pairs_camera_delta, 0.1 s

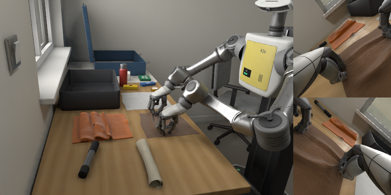R 58 82 1281, -4 93 36, -96 5 -26, 0, tips 19 50 129, 24 64 134, 6 61 131, -11 44 66. L 93 156 1094, -5 93 37, 98 -2 17, 12, tips 17 -38 133, 25 -67 135, 6 -66 134, -11 -43 71. Base. Camera 551, 5 -93 -36

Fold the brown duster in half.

R: position x=+2 y=+3 z=+2 rotation rx=+0.2 ry=+0.1 rz=-0.2 thumb thumb_x=+1 thumb_y=+19 thumb_z=-9 index index_x=-2 index_y=-14 index_z=-5 middle middle_x=+0 middle_y=-11 middle_z=-3 ring ring_x=+0 ring_y=+0 ring_z=-3 | L: position x=+1 y=+2 z=+1 rotation rx=+0.0 ry=+0.0 rz=-0.3 grip=-12 thumb thumb_x=+4 thumb_y=-33 thumb_z=-16 index index_x=-2 index_y=+17 index_z=-6 middle middle_x=-1 middle_y=+16 middle_z=-7 ring ring_x=+0 ring_y=+0 ring_z=-3 | base forward=+0 left=+0 turn_left=+0.0
